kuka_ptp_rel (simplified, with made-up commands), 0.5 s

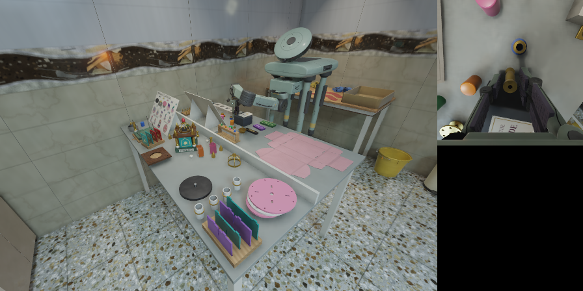R joints -5 108 80 129 70 86 -50, 390 -323 54, 0 0 -100, -97 -26 0, 34. Torso joints 574. Base. Camera 1433 839 663, -51 -70 -51, -79 61 -4

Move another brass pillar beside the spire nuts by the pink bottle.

PTP_REL {A1 0.33, A2 -0.47, A3 1.44, A4 0.16, A5 1.07, A6 -0.65, A7 -0.17}
GRIP(9.5)
